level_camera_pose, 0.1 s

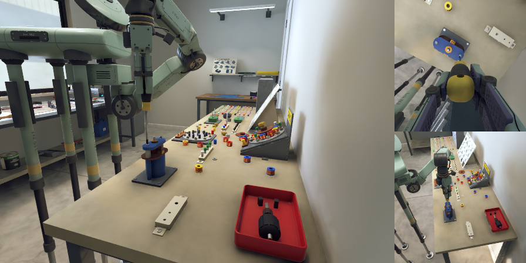R -146 37 611, 0 100 0, 20 0 -98, 31. Base. Camera 331, 0 26 97, 100 -1 0
R463509403500600500520500402031 B500500500

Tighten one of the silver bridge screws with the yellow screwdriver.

R463511403500600500532500405022
